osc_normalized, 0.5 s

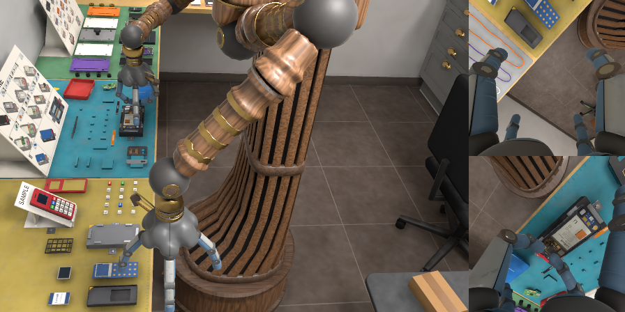R 391 -176 888, -3 0 -100, 100 2 -3, 19, tips 0 -19 162, 146 0 158, 0 19 162, -143 0 161. L 262 686 1020, 0 0 -100, 0 -100 0, 195, tips 0 110 179, 110 0 179, 0 -110 179, -110 0 179. Base. Camera 255 1367 1937, -13 -76 -64, -99 9 9

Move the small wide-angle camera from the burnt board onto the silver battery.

[0.000, 0.000, 0.000, 0.000, 0.000, 0.000, 0.98, 0.000, 0.026, -0.013, -0.016, 0.000, 0.008, 0.000, -0.037, -0.020, 0.006, 0.000, 0.005, 0.000, 0.000, 0.000, 0.000, 0.000, 0.000, -1.00, 0.000, 0.000, 0.000, 0.000, 0.000, 0.000, 0.000, 0.000, 0.000, 0.000, 0.000, 0.000, 0.000, 0.000, 0.000]
